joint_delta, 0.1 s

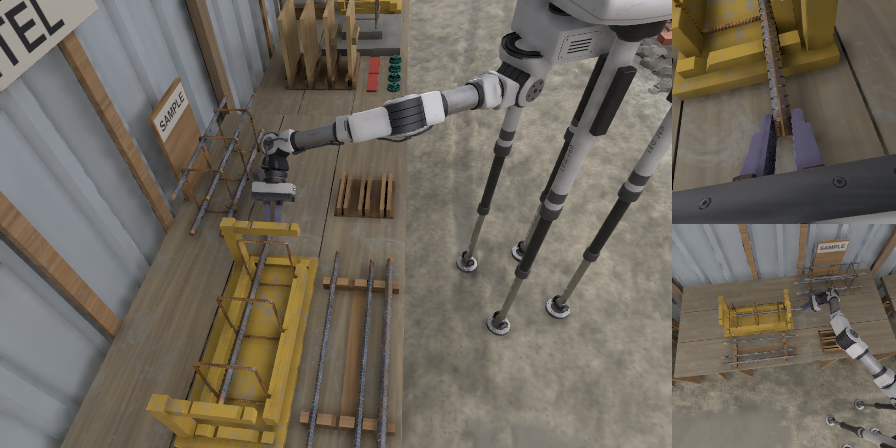R joints -20 98 123 57 113 83 -114, 955 119 17, 25 72 -64, 94 -33 1, 16. Torso joints 612. Base. Camera 881 903 873, -9 -66 -75, -98 21 -7

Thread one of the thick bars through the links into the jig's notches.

R493492505465505481526484 B500500500
